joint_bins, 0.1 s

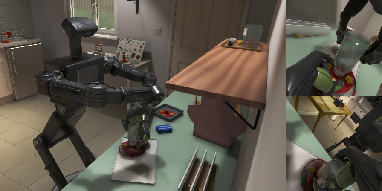R joints 93 4 -100 68 120 -111 -139, 419 -27 138, 0 0 -100, -91 -42 0, 49, tips 15 15 124, 21 78 126, 4 79 125, -13 75 121, -27 77 109. L joints 60 45 -95 108 -146 11 -86, 418 -11 36, -22 -78 -59, -96 29 -3, 26, tips 23 -19 123, 20 -78 125, 6 -43 73, -10 -41 65, -21 -39 59. Torso joints 418. Base. Camera 945 -851 741, -46 80 -39, 86 51 4

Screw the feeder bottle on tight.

128 128 128 128 128 128 128 84 128 132 126 128 126 127 128 126 128 128 128 128 128 128 128 128 128 128 128 128 128 128 91 128 128 128 128 128 128 128 128 128 128 128 128 128 128 128 128 128 128 128
